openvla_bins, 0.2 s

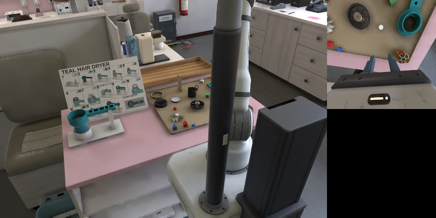R 309 -84 1244, 7 83 55, 80 -37 47, 38. Base. Camera 771, -6 -83 -56

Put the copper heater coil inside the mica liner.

134 129 130 128 128 127 87 128 128 128
